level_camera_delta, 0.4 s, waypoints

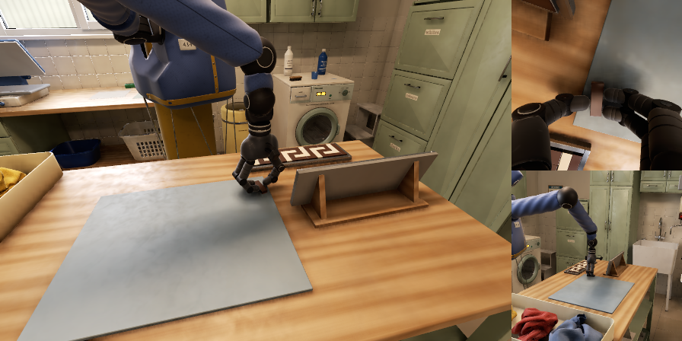R 8 414 595, 0 100 0, -89 0 -46, 19, tips 0 -22 159, 15 20 160, -15 20 160. Camera 430, -1 52 86, 100 1 0

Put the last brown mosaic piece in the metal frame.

R500499500500500500481t500506498i500495499m500496499
